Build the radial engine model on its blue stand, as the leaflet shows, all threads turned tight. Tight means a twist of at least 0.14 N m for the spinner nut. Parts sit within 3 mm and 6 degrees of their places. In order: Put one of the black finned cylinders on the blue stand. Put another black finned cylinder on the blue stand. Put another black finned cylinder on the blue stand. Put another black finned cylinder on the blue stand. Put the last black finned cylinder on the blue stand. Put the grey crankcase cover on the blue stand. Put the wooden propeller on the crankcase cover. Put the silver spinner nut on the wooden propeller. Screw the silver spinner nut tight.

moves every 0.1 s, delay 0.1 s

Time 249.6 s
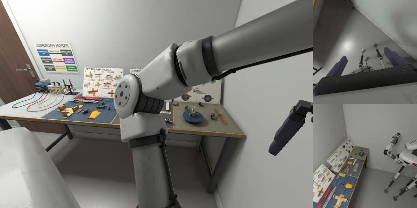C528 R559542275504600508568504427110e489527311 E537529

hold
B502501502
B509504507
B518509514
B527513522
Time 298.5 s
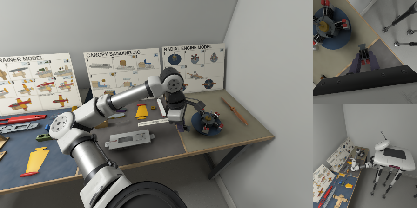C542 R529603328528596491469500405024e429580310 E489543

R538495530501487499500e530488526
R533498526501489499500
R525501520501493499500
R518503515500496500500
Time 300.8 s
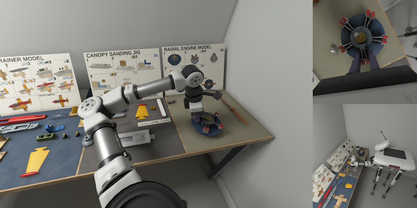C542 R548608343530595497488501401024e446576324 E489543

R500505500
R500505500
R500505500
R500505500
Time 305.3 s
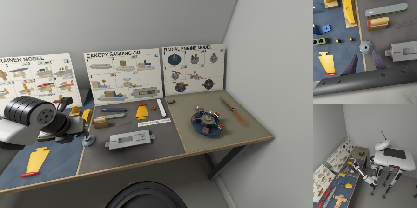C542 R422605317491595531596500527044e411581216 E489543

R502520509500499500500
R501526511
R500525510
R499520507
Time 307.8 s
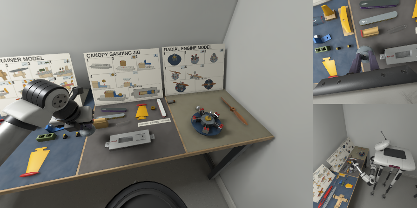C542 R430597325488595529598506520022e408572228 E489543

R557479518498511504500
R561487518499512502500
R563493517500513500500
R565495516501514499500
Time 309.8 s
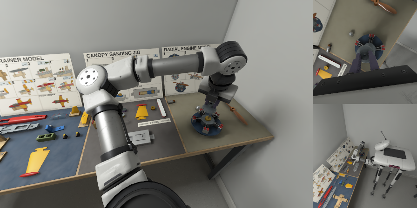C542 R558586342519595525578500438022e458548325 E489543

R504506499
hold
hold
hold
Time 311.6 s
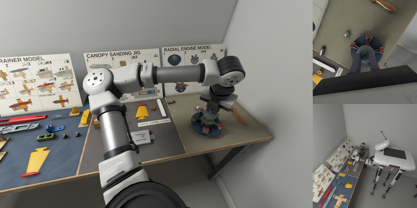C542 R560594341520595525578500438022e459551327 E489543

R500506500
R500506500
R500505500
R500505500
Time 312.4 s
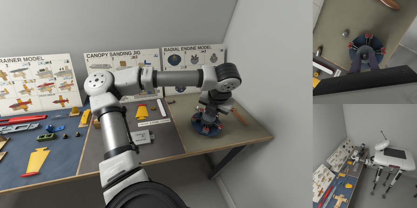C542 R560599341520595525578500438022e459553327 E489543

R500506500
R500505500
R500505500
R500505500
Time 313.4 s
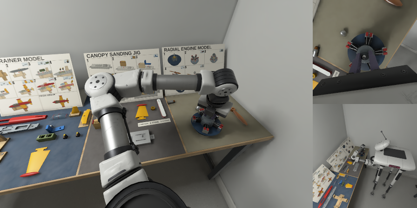C542 R560602341520595525578500438022e458555328 E489543

hold
hold
hold
hold
hold
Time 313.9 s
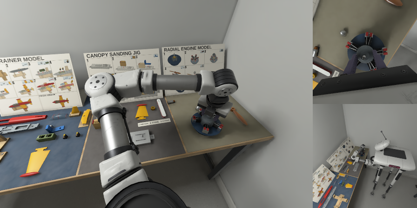C542 R560603341520595525578500438044e458555328 E489543

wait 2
R506490503500498500500
R515482507500496500500
R531483515500492500500
R545490523500486499500
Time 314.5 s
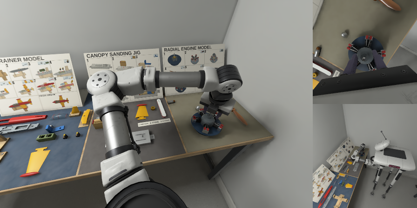C542 R563599343519595526580500440044e462552328 E489543

R555498527500481497500
R559503528500478496500
R558508528502477498500
R556511528503478500500
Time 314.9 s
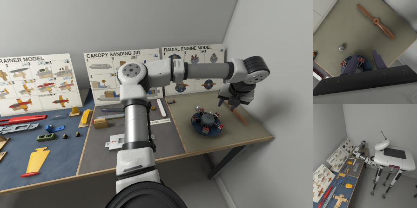C542 R584597353515595529592497462044e486548333 E489543

R550515525504481500500
R541518522504485500500
R528520515504489500500
R517520509503493500500
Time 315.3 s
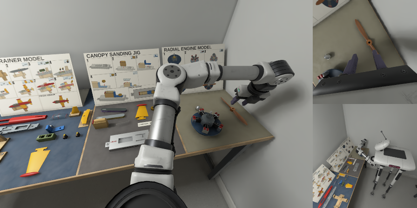C542 R603602363506594535599499487044e513550333 E489543

R508515505
R502508502
hold
R500501500
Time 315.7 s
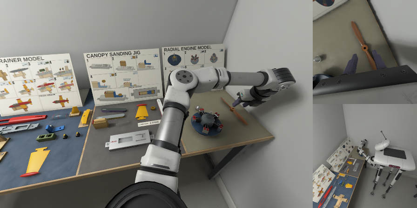C542 R610609366502592538600500495044e519554332 E489543

hold
hold
hold
R500510504
R500520509
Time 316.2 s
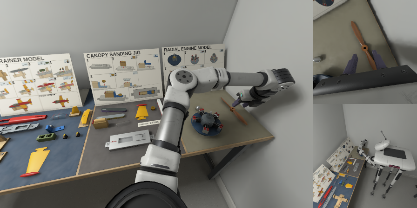C542 R610610366502592538600499495044e519554333 E489543

R501526511
R501524511
R500519508
R500513506
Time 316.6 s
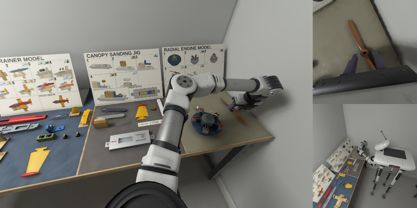C542 R610620371502592538600500495044e520559334 E489543

R500506503
R500502501
hold
R500500500500500501460
R500500500500500501460
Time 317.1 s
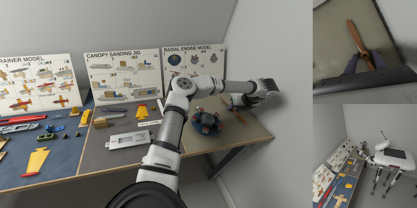C542 R610622372502592538600499495044e520561334 E489543

R500500500500500500460
R500500500500500500460
hold
hold
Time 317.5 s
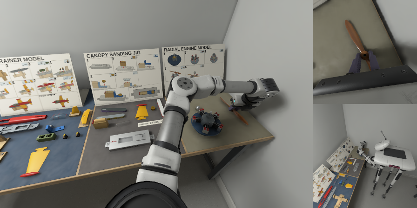C542 R610622372502592538600500495023e520561334 E489543

hold
hold
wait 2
R500489500499503500500
R499476499498507500500
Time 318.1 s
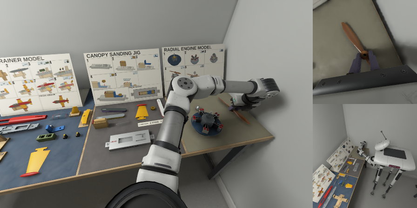C542 R610622372502592538600500495023e521561334 E489543

R495462496497515501500
R490456492495524501500
R484456488495529501500e467487503
R478462486496532501500
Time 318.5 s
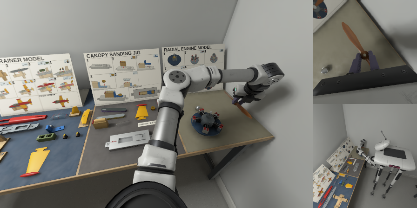C542 R607606369511594532595500468023e514555334 E489543

R473470484498533502500
R470477482500534503500
R468484481501534503500
R466488480501534503500
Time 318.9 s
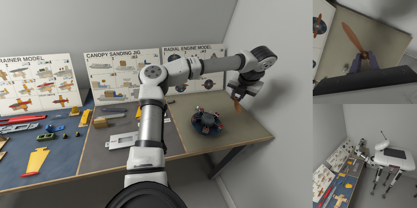C542 R596594362521595523569502427023e497551335 E489543

R464492479500533502500
R463496478499533501500
R462498477497533499500e458523498
R461498476497532497500
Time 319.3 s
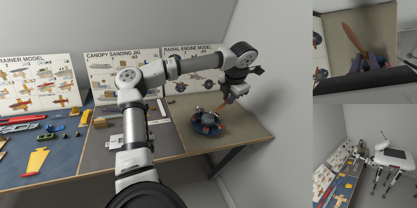C542 R581590353528595511526503404023e479554334 E489543

R462498476497529495500
R465499478497524494500
R471501482498518495500
R477503486499512497500
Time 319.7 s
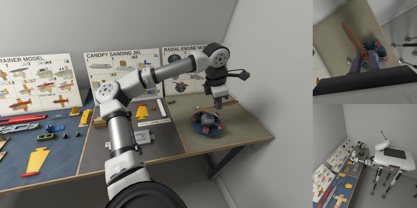C542 R565589344537593495488500401023e462565331 E489543

R486504492
R494503497
R499502499499500500500
hold
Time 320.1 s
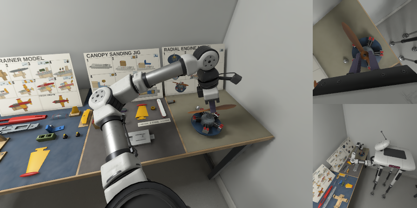C542 R560590341538592492480500402023e455569329 E489543

hold
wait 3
R500502501
R499504501
R499505500
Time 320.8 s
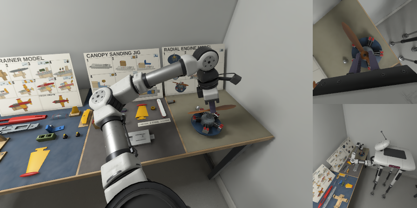C542 R560591341539592492480499402023e455570329 E489543

R500505500
R500506500
R500506500
R500506500
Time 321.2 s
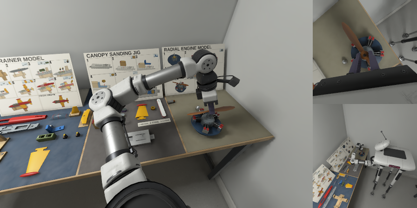C542 R560593341539592492480499402023e455571329 E489543

R500505500
R500505500
R500505500
R500506500
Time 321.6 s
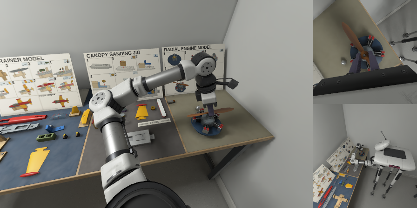C542 R560596341539592492480499402023e454572329 E489543

R500506500
R500505500
R500504500
hold
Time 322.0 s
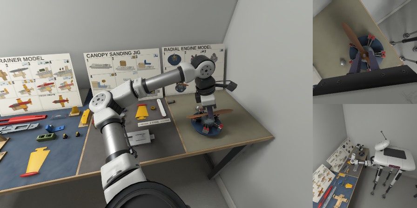C542 R560598341539592492480499402023e454573329 E489543

hold
hold
R500500500500500500522
hold
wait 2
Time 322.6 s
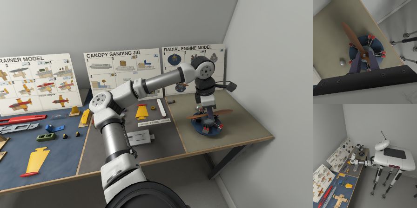C542 R560598341539592492480499402023e454574329 E489543

hold
hold
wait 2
R500490501499496501500
R500481505497491503500
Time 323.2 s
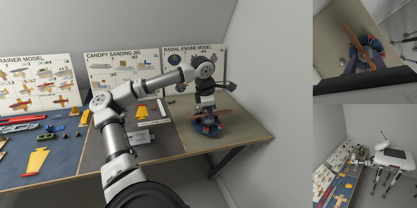C542 R560598341539592492480499402045e454574329 E489543

R500478513494482506500
R500481522492474509500
R500489526491469510500
R501498528492467510500
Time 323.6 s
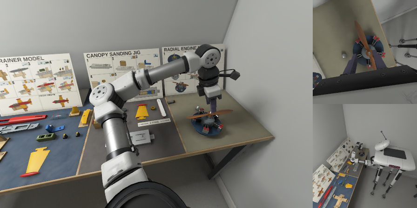C542 R560590346532594493505491401045e458564329 E489543

R500504527493466510500
R500507526494466510500e518485503
R500509525496466509500
R500511524497466509500
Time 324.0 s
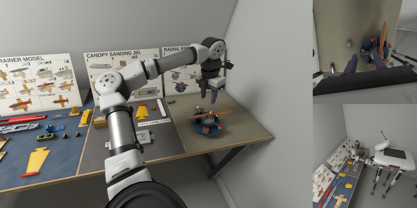C542 R560591358521598495554485417045e466555331 E489543

R499513523497465509500
R499516522498465509500
R500522519499467508500
R500525516501469507500
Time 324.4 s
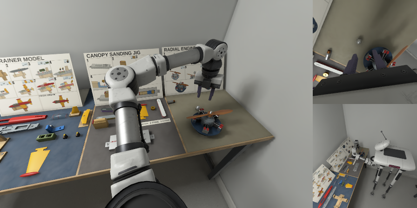C542 R560597368508600498589491455045e474550332 E489543

R499525511501476506500
R499521506501484504500
R500514502501492502500
R500507500500497500500
